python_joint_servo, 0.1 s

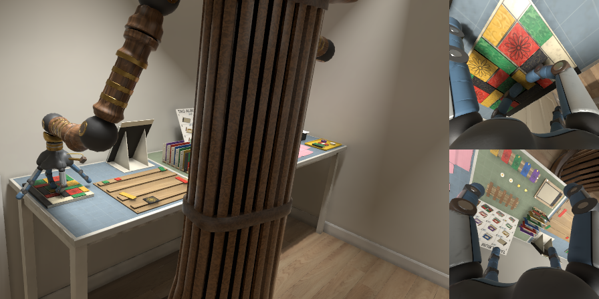R joints 78 77 -90 123 79 -97 -45, 534 -401 1246, 0 0 -100, 0 100 0, 195, tips 0 -110 179, 109 0 179, 0 109 179, -109 0 179. L joints -75 -22 80 89 22 -86 7, 485 471 820, 0 0 -100, -97 -24 0, 18, tips 0 18 163, 139 0 164, 0 -19 163, -137 0 165. Torso joints 610. Base. Camera -936 681 1470, 77 -56 -29, -56 -82 11
right.servo_j([1.366, 1.349, -1.572, 2.154, 1.384, -1.690, -0.794])
right.gripper.move(0.195)
right.move_thumb(0.000, -0.110, 0.179)
right.move_index(0.109, 0.000, 0.179)
right.move_middle(0.000, 0.109, 0.179)
right.move_ring(-0.109, 0.000, 0.179)
left.servo_j([-1.308, -0.392, 1.404, 1.562, 0.390, -1.494, 0.127])
left.gripper.move(0.018)
left.move_thumb(0.000, 0.018, 0.163)
left.move_index(0.139, 0.000, 0.164)
left.move_middle(0.000, -0.019, 0.163)
left.move_ring(-0.137, 0.000, 0.165)
torso.move(0.610)
base.move(0.000, 0.000, 0.000)

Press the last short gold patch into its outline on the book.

left.servo_j([-1.304, -0.391, 1.399, 1.563, 0.388, -1.493, 0.127])
left.move_thumb(0.000, 0.019, 0.163)
left.move_middle(0.000, -0.020, 0.163)
left.move_ring(-0.139, 0.000, 0.164)
